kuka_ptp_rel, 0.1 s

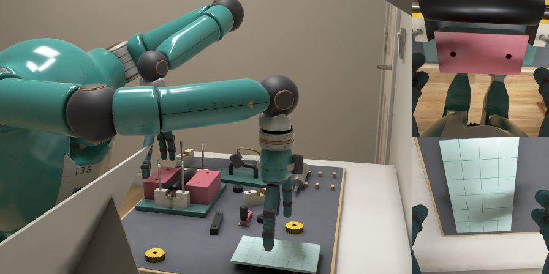R joints 109 41 -70 55 89 -92 -60, 652 -140 888, 1 0 -100, -14 99 0, 120, tips 0 -69 145, 12 68 147, -12 67 147. L joints 134 51 -94 138 -78 68 29, 294 52 900, 0 -1 -100, 14 -99 1, 122, tips 0 71 146, 12 -69 147, -12 -68 147. Torso joints 400. Base. Camera 898 -932 1285, -42 87 -27, 90 43 -2

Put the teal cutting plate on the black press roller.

R: PTP_REL {A1 0.03, A2 0.07, A3 0.02, A4 0.11, A5 0.01, A6 -0.02, A7 0.05}
L: PTP_REL {A1 2.05, A2 1.20, A3 1.81, A4 -0.69, A5 3.84, A6 1.44, A7 -1.60}
L: GRIP(122.2)
